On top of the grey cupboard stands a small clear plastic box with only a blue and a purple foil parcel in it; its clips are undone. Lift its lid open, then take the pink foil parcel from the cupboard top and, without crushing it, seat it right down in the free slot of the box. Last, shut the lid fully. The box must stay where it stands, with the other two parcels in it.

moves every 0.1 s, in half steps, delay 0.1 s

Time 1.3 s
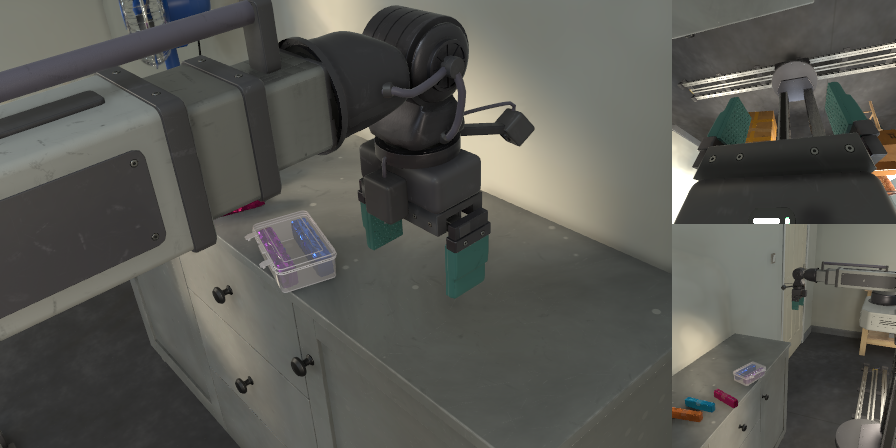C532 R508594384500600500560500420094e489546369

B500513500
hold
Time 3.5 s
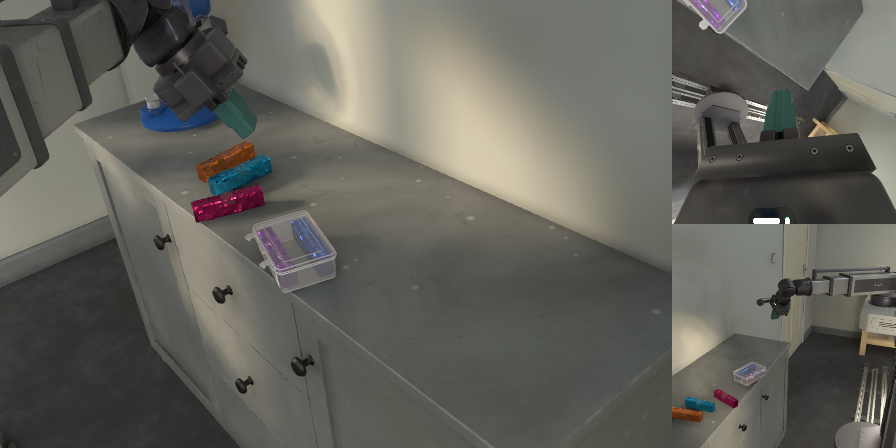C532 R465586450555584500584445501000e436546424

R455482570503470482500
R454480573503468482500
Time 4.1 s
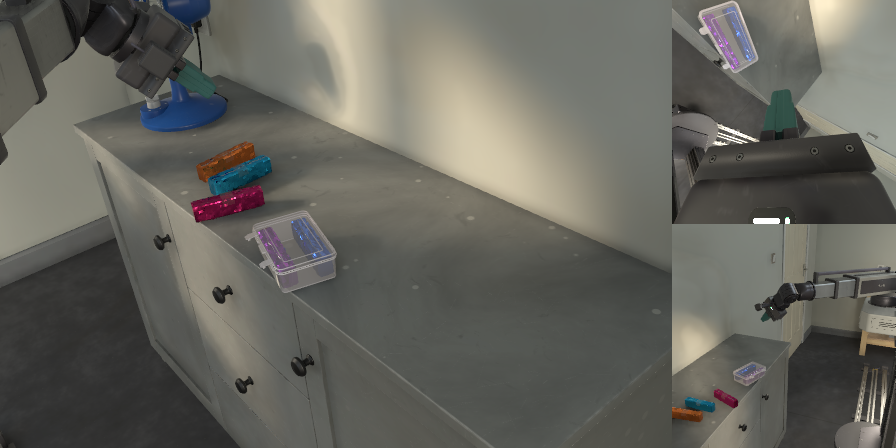C532 R452581471566572522568431523000e419546435

hold
hold
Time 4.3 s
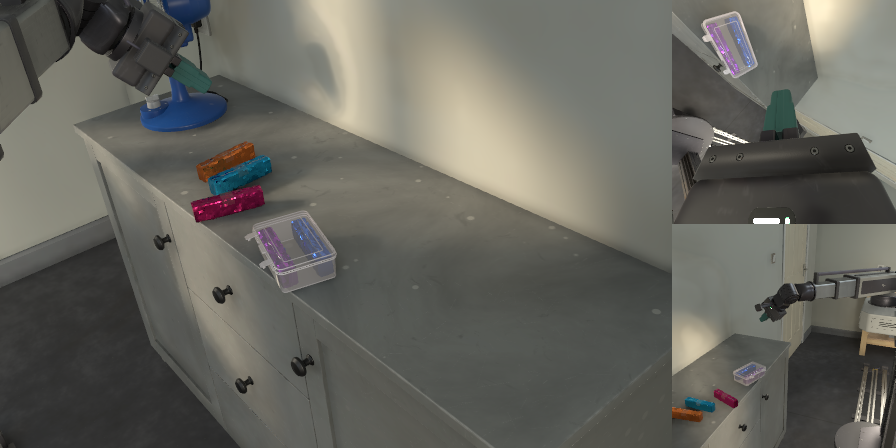C532 R451580473566571525566429525000e418546436

hold
R500502500
R500508500e500508500
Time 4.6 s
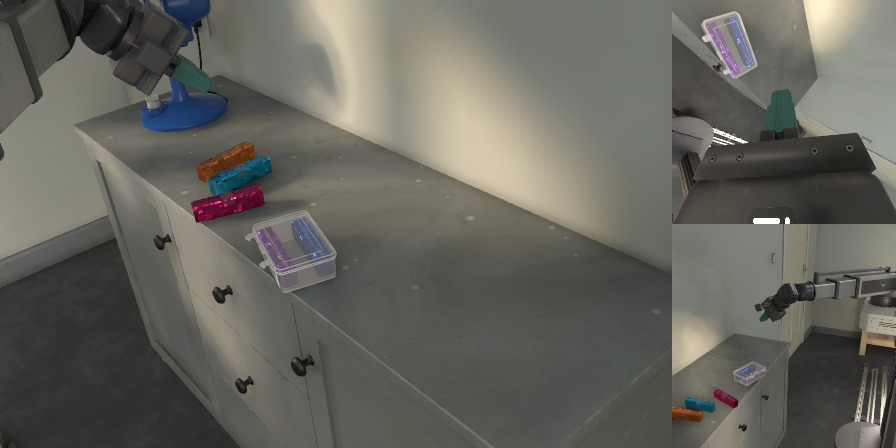C532 R451580473566571525567429525000e418546436

R500516500e500518500
R500526500e500526500
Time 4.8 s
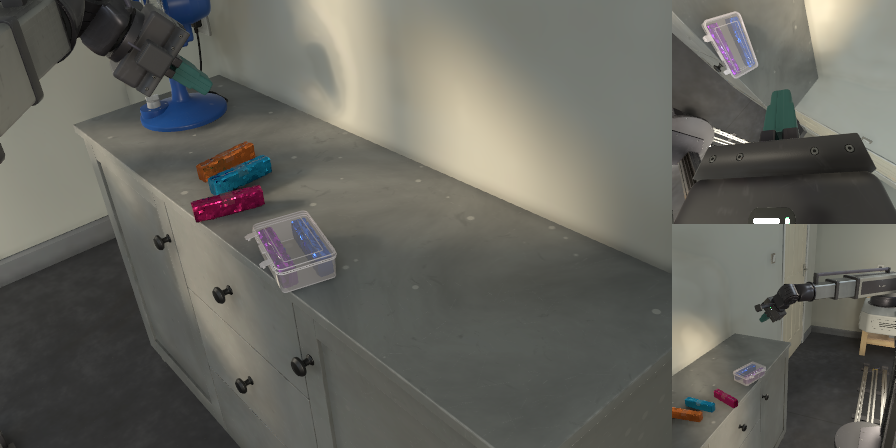C532 R451581473566571525567429525000e418546436

R500534500e500534500
R500542500e500540500
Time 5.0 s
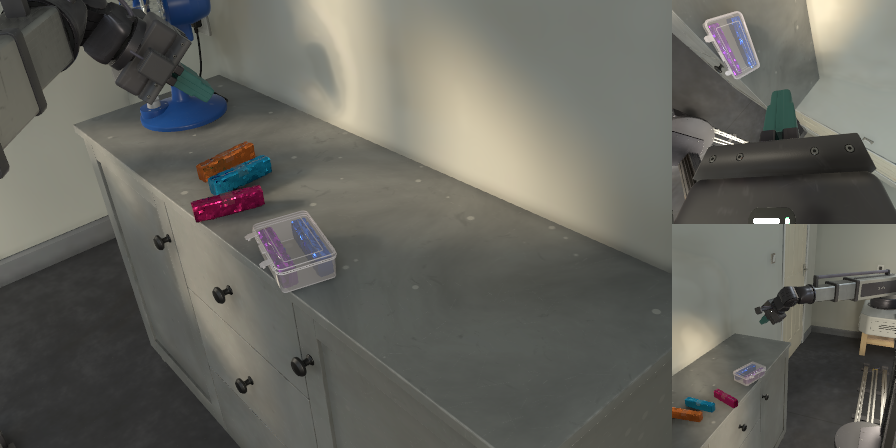C532 R451585473566571525567429525000e418551436

R500548500e502544499
R500554500e502546501
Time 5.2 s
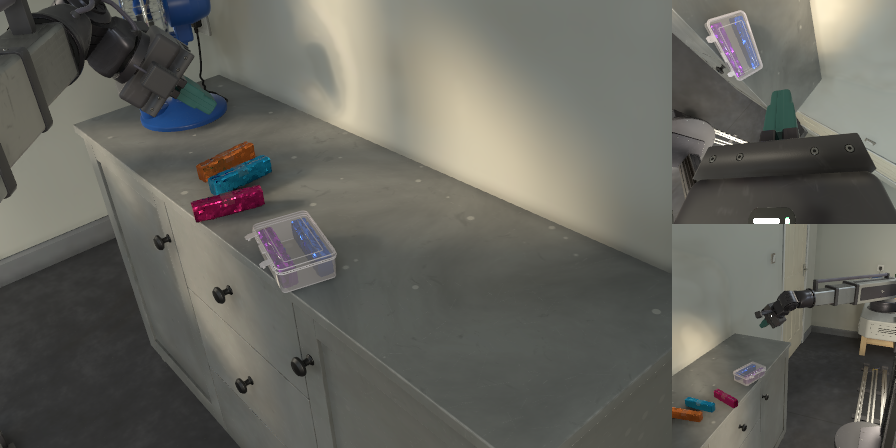C532 R451590473566571525567430525000e418555436

R500556500e504546501
R500554500e502544501
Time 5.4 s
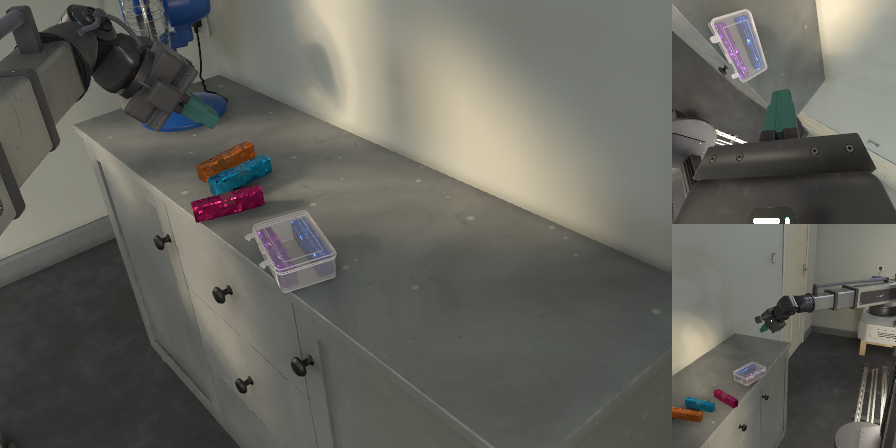C532 R451596473565572524567430525000e418561436

R500554500e502544499
R500552500e500544500
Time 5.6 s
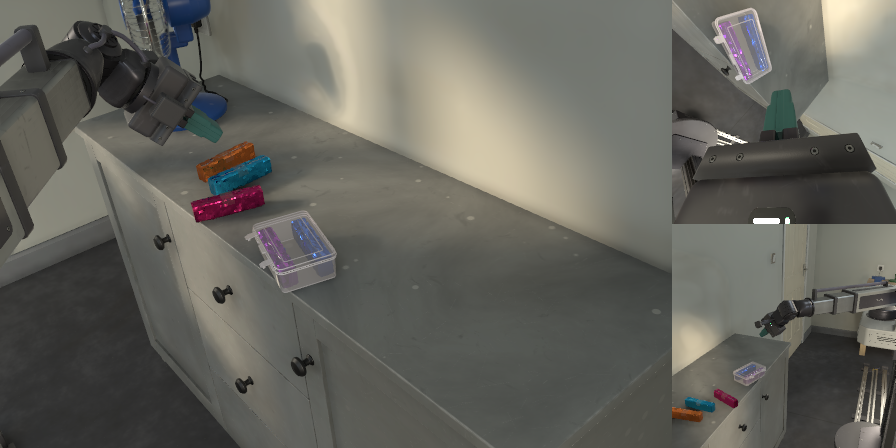C532 R451599473565572524568431525000e418563436

R500550500e500544500
R500554500e500544500
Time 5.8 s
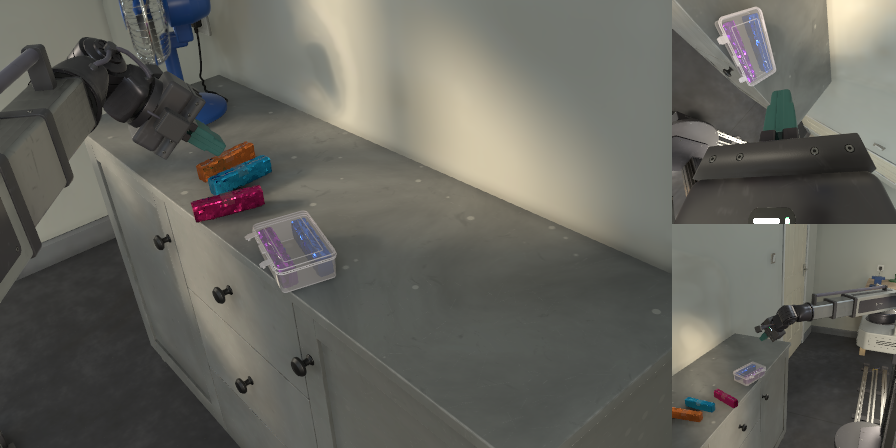C532 R451606473565572524567430525000e418571436

R500554500e502544499
R500554500e500546500
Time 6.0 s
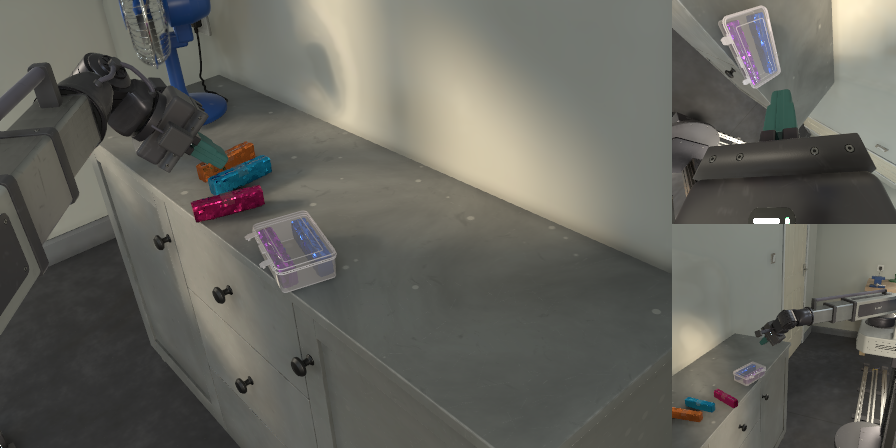C532 R451611473565572524568431525000e418575436

R500554500e500546500
R500554500e500544500
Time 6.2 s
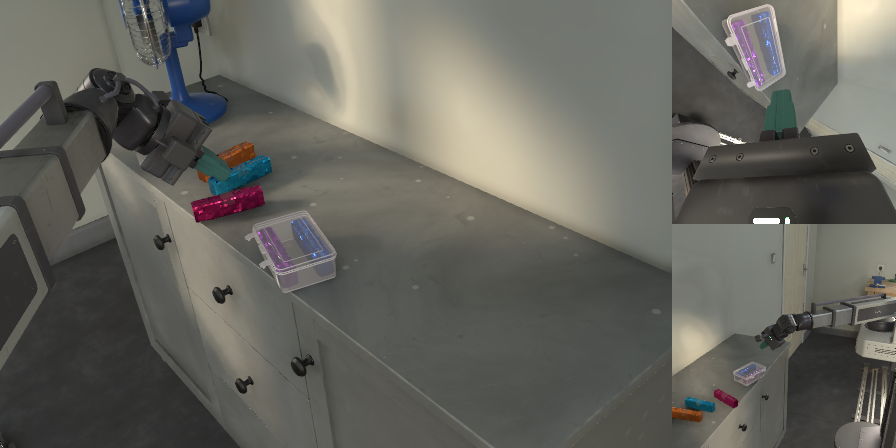C532 R451616473565572524568431525000e418581436

R500550500e500544500
R500554500e500544500
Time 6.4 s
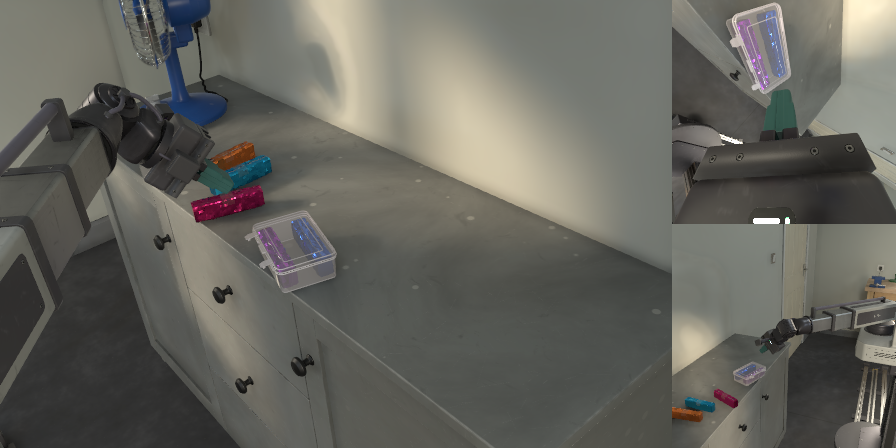C532 R451619473565572524568431525000e418583436

R500554500e500544500
R500554500e500546500
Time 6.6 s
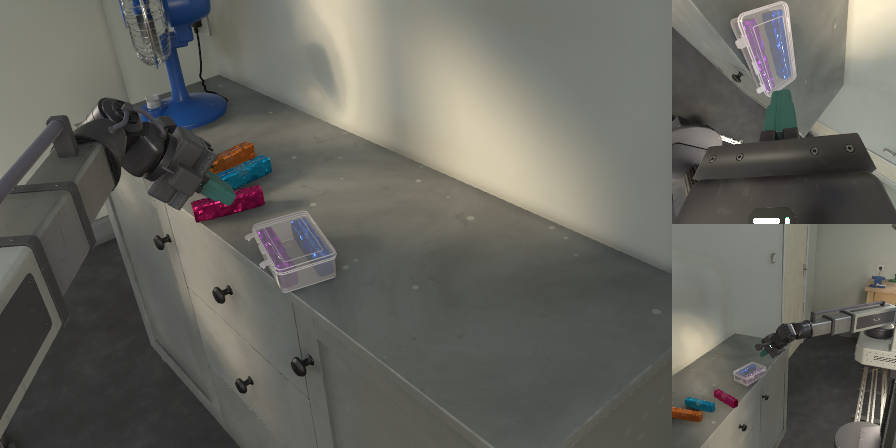C532 R451624473565572524568431525000e418588436

R500550500e500544500
R500552500e500544500
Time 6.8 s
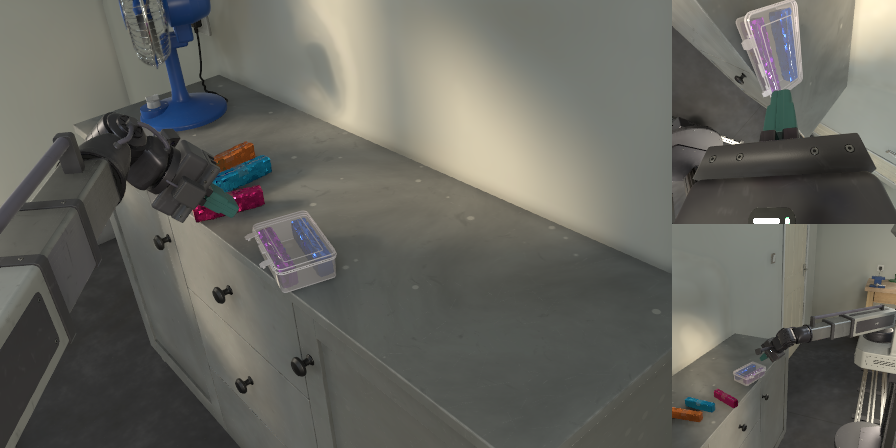C532 R451630473565572524568431525000e418593436

R500552500e500544500
R500552500e500544500
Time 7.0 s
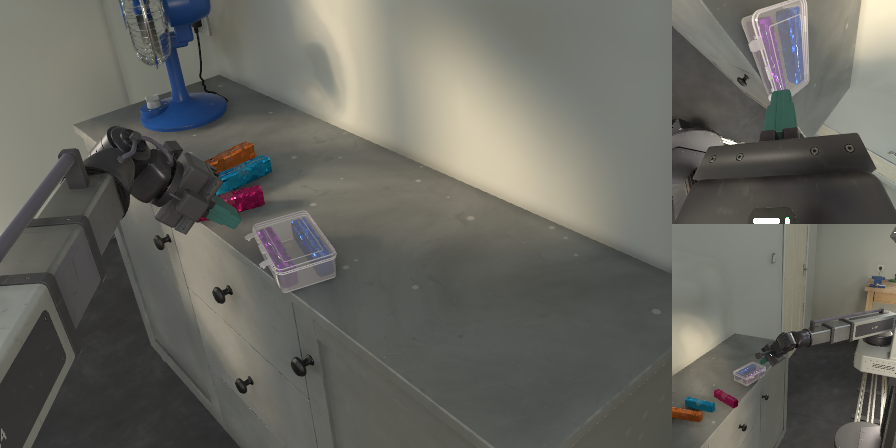C532 R451634473565572524568431525000e418598436

R500552500e500546500
R500552500e500544500
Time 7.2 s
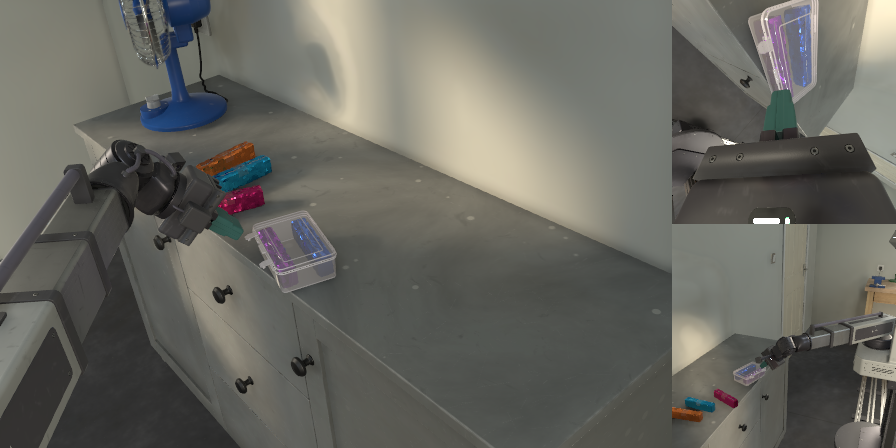C532 R451639473565572524568431525000e418603436

R500552500e500544500
R500548500e498544499
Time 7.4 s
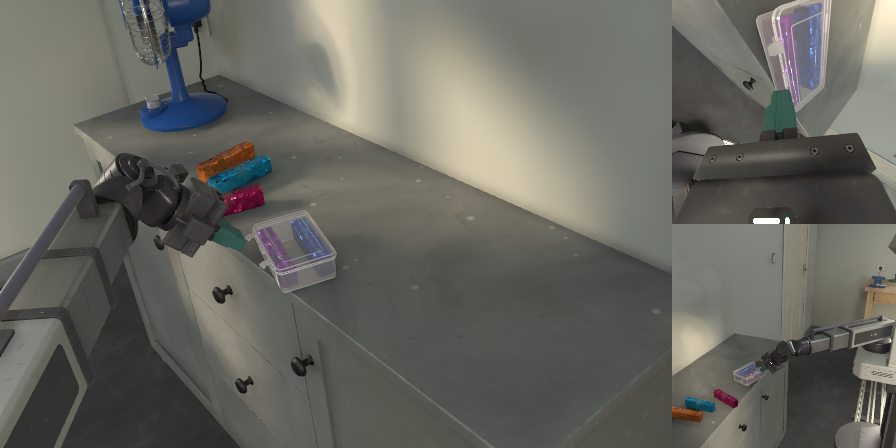C532 R451644473565572524568431525000e418608436

R500542500e498544499
R500534500e496538499
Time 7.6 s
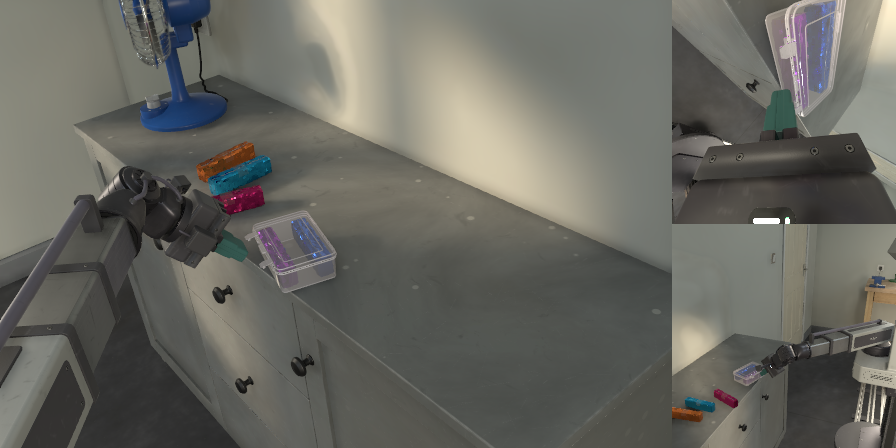C532 R451649473565572524567430525000e418613436

R500524500e498526499
R500512500e500514500
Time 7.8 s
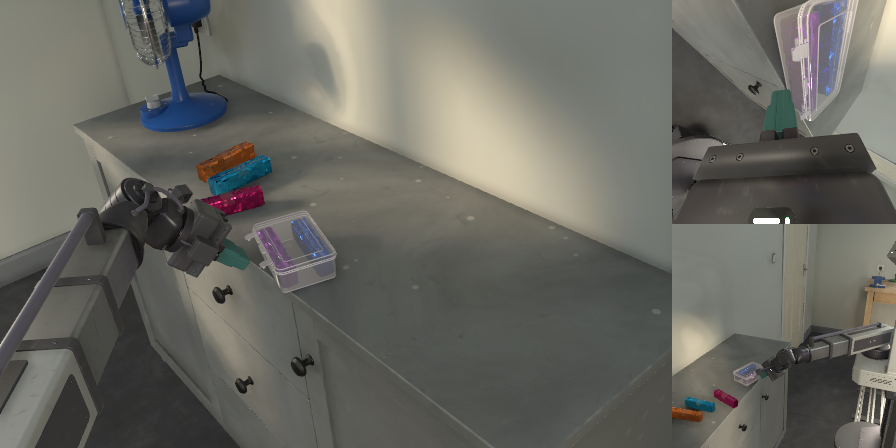C532 R451653473566571525566429524000e418619436

hold
hold
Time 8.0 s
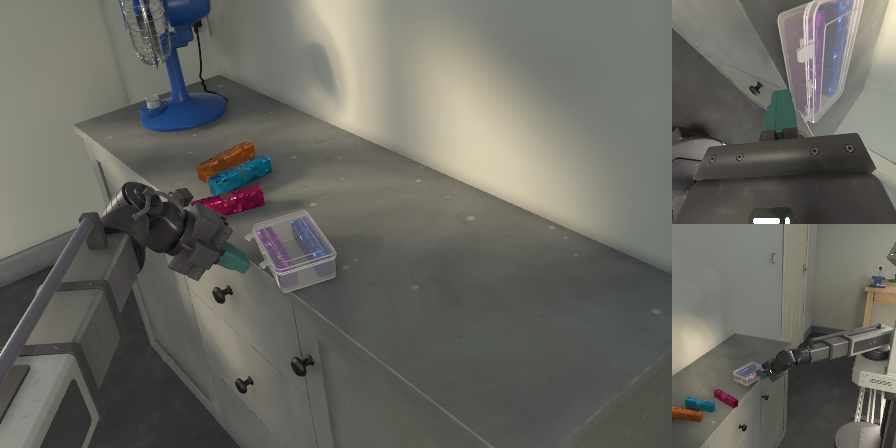C532 R451654473566571525566429524000e418619436

R508502508
R519502516
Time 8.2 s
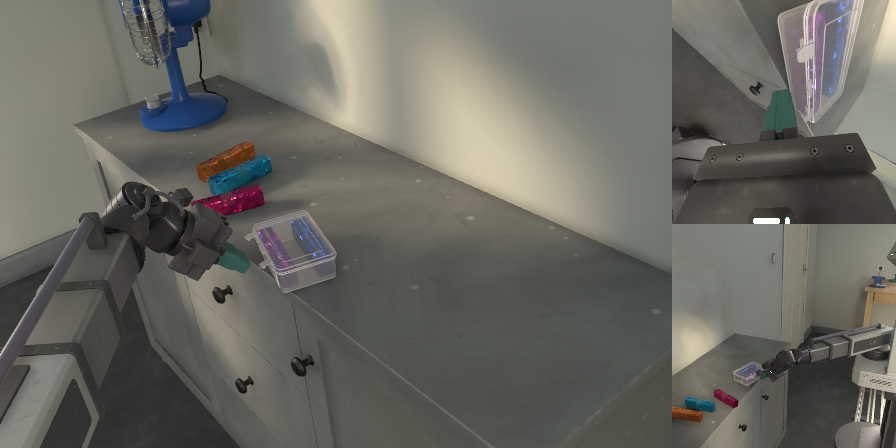C532 R451654473566571525566429524000e418619436

R523502515499500502500
R519500509
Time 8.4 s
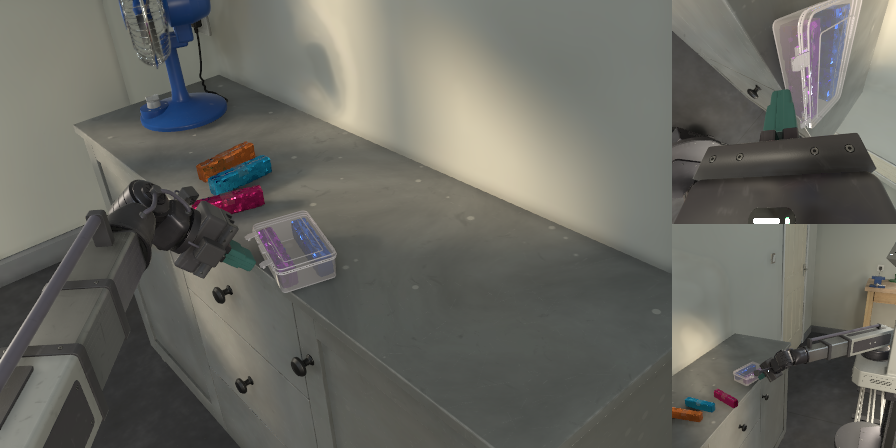C532 R453654475566571525567430525000e419619438

R514500506500500500500
R509500504
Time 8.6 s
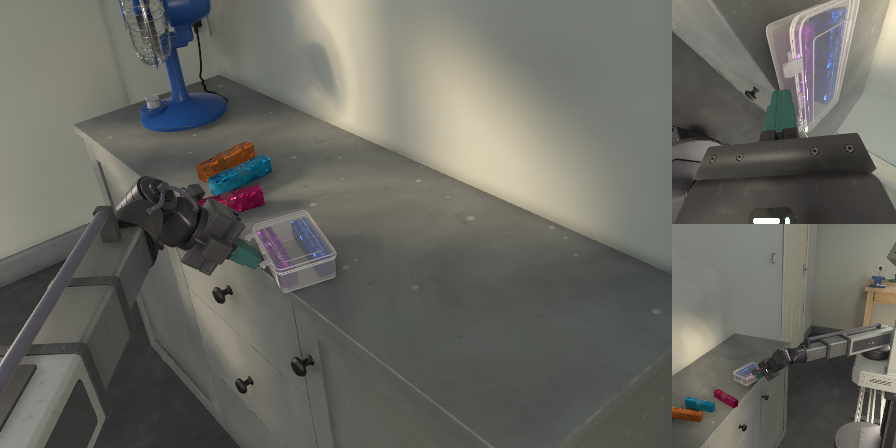C532 R455654476565572524567430525000e422619439

R506498500501500498500
R504494501503500495500
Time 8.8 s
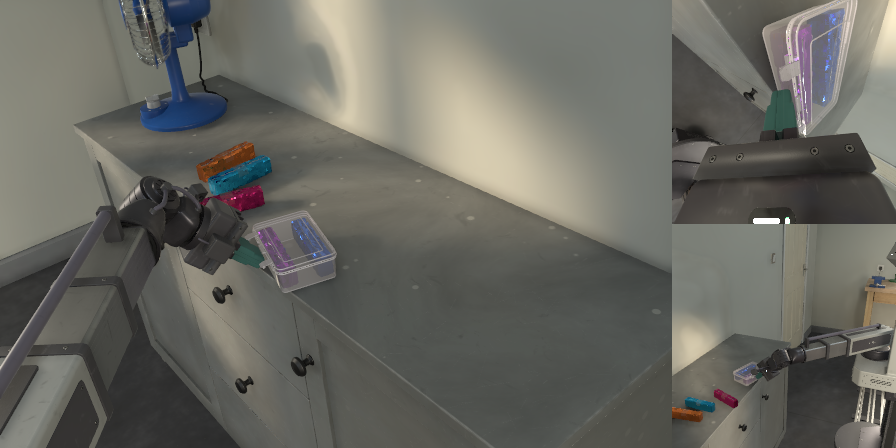C532 R456654476566571524567430525000e422619440

R501490502504500491500
R500484500503500489500
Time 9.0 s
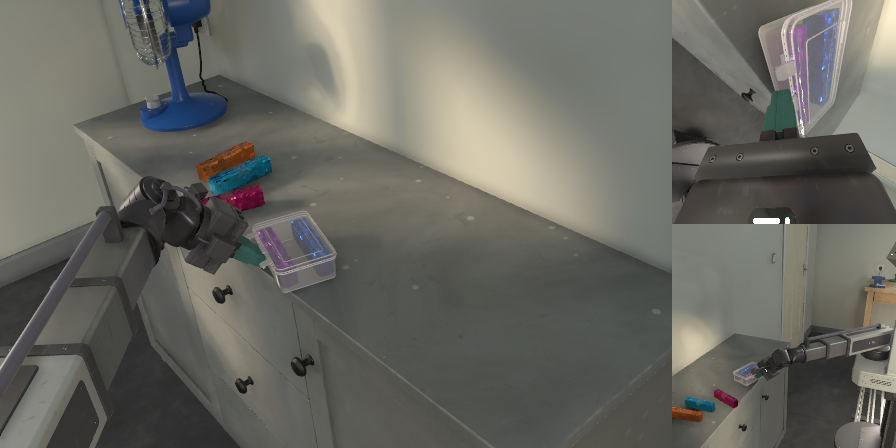C532 R456653477568569525564427524000e422619439

R502478499505500486500
R504474501507500481500
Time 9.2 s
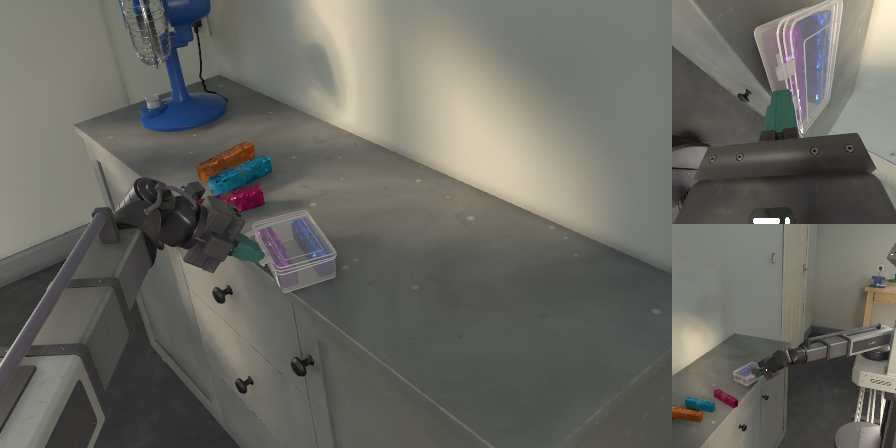C532 R456651476570566526562425523000e421619439

R505470503508500477500
R509464504510500475500
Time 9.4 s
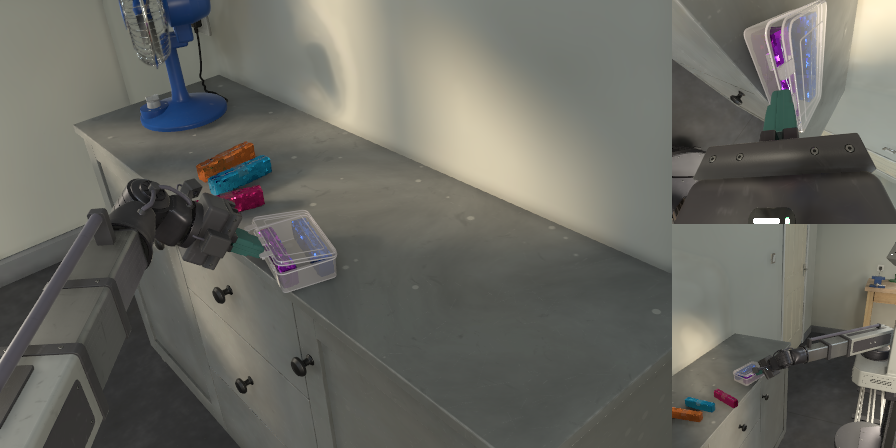C532 R457649477575560528556420521000e420619438

R516458506510500475500
R521456507510500475500
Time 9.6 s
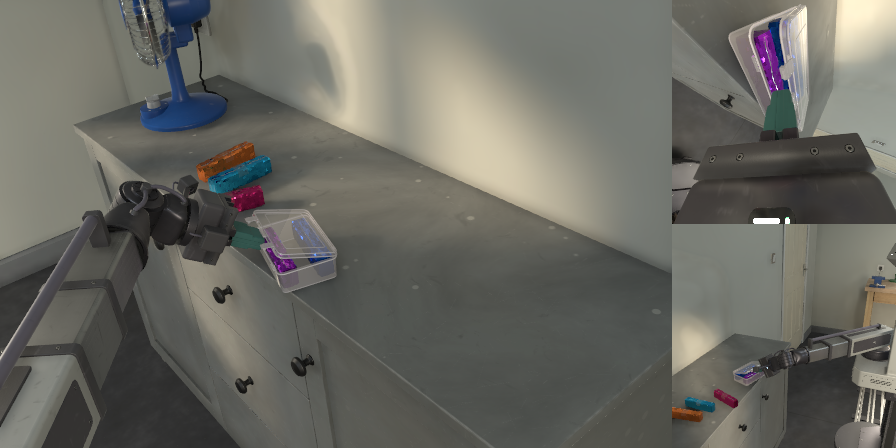C532 R458645477580552530549414518000e418619438

R525456510511500472500
R532456512511500472500
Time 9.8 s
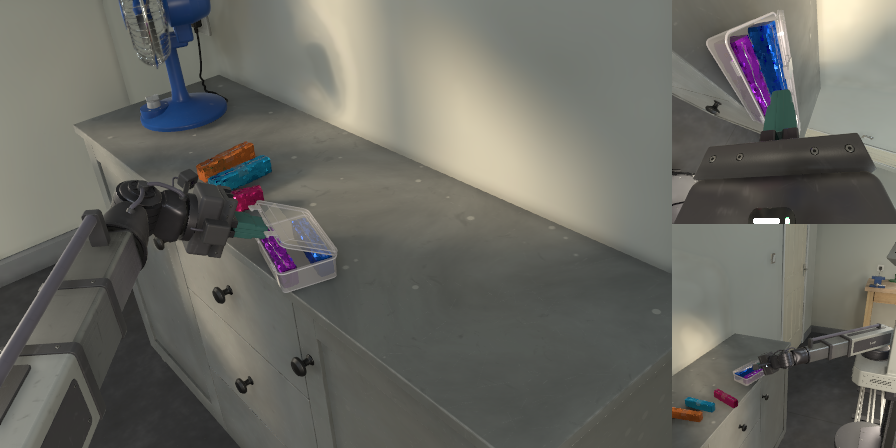C532 R460640478585543532540410515000e418619438

R542458516510500475500
R548460518508500477500
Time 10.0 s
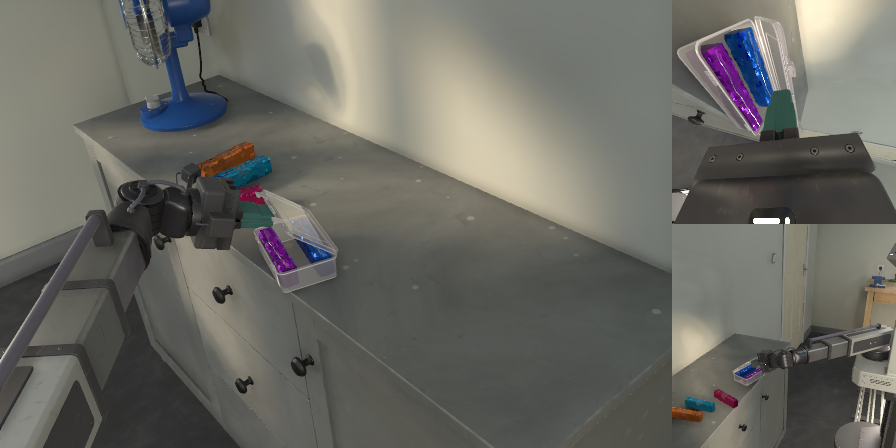C532 R464636479588533533531406511000e419619438

R551466519505500482500
R553474521505500486500
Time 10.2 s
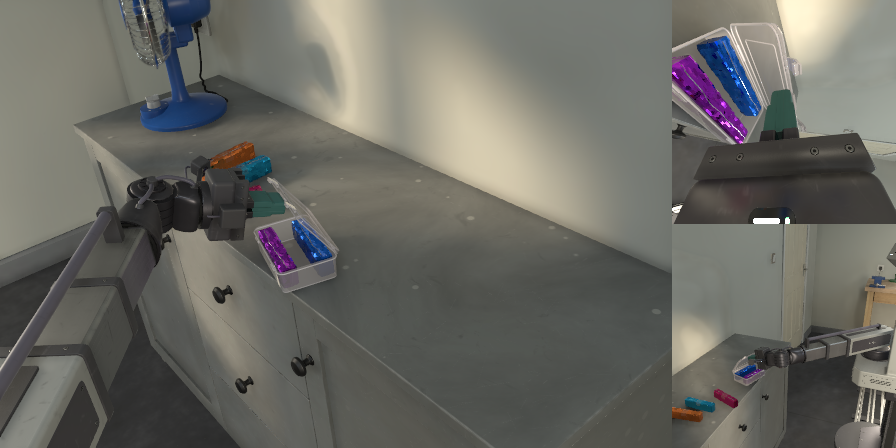C532 R471631482591524534523403509000e424619440

R553482521504500491500
R553490519503500495500
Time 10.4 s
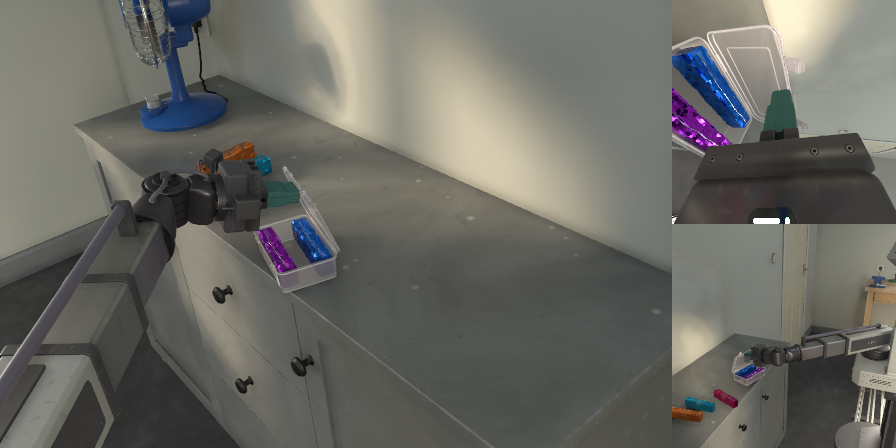C532 R475629484592521534520402507000e427619442

R546498516
R537502513
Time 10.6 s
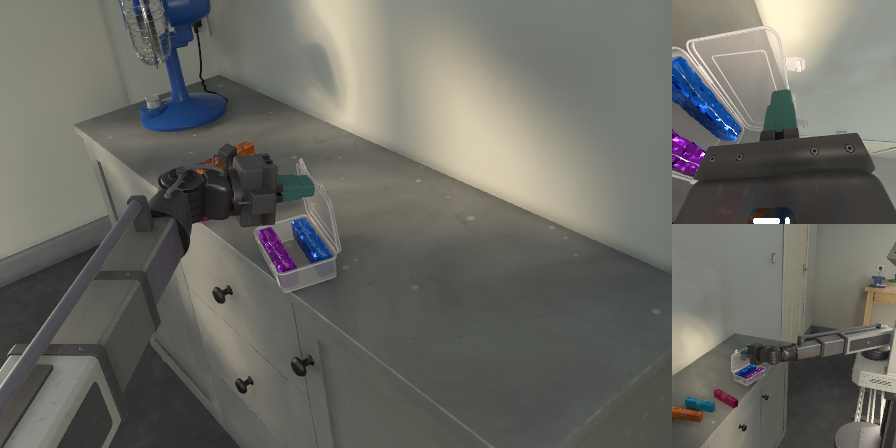C532 R481629486592520534519402507000e431619444

R525504510
R516504506501500502500
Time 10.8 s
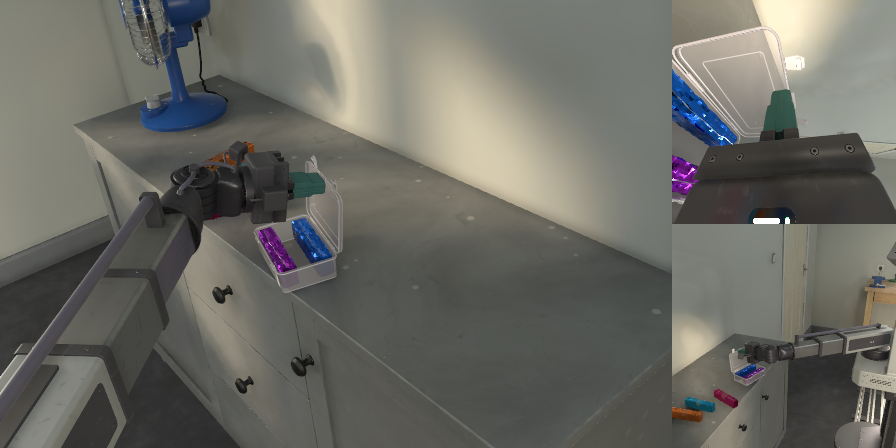C532 R485629487592520534519402507000e436619446

R504502501
R495498497500500500500
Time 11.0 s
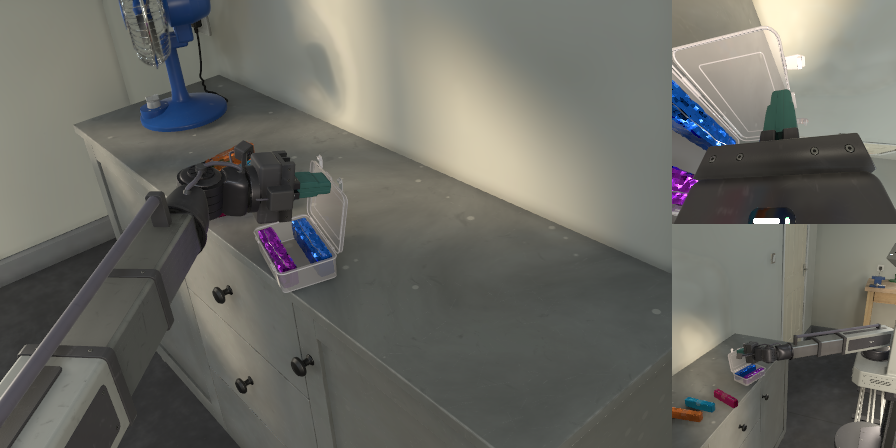C532 R486629487592521534520402506000e437619446

R486496495499500498500
R484496494
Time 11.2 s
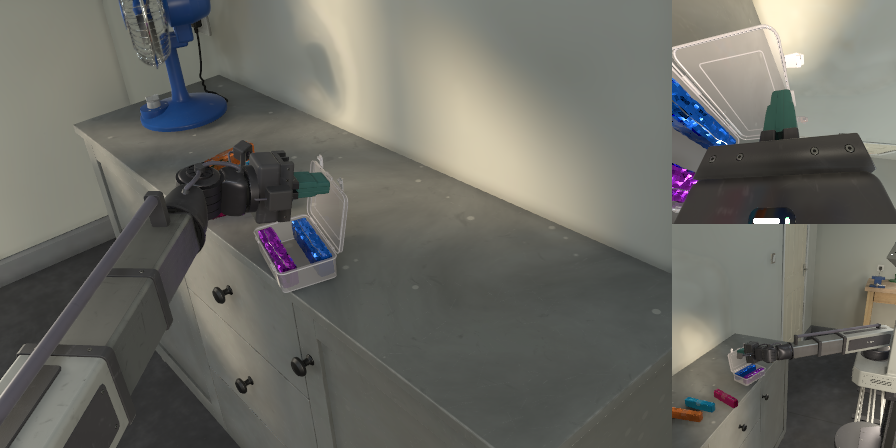C532 R484629487592520534519402507000e435619445

R491496496499500498500
R498498499
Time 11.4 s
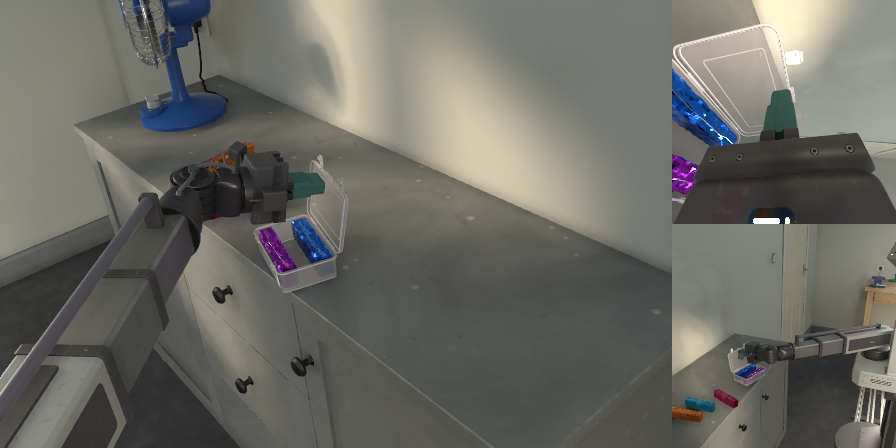C532 R483629486592520534518402507000e435619445

hold
hold
R500496500
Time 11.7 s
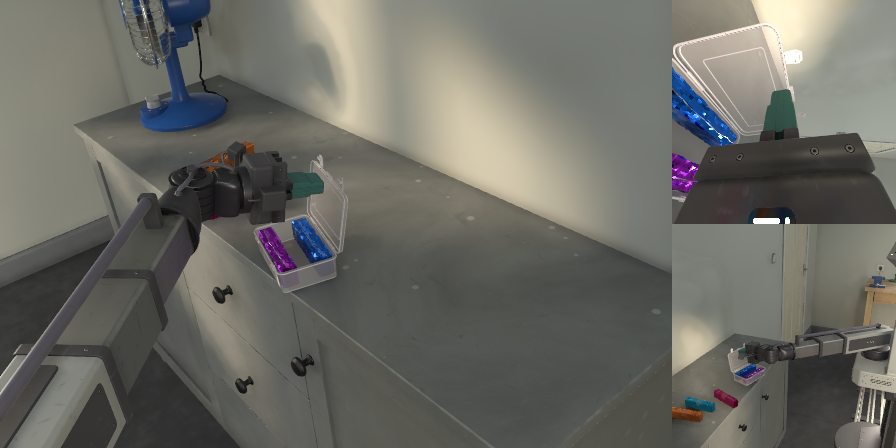C532 R483629486592519534518402507000e434619445

R500484500e500484500
R500468500e500468500
